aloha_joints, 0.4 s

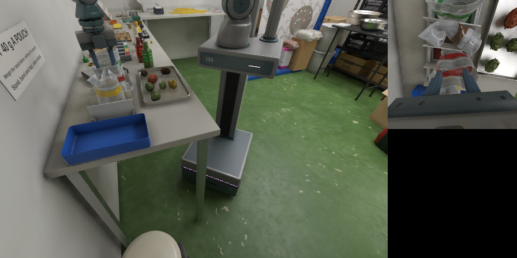R joints 62 45 34 93 -31 51 -73, 492 -349 981, 0 0 -100, -83 55 0, 42. Torso joints 602. Base. Camera 938 191 1236, -69 -30 -66, -40 92 0
[1.082, 0.788, 0.594, 1.626, -0.538, 0.895, -1.266, 0.38, 0.602, 0.000, 0.000, 0.000]

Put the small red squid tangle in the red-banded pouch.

[1.156, 0.716, 0.610, 1.583, -0.471, 0.990, -1.309, 0.38, 0.602, 0.000, 0.000, 0.000]
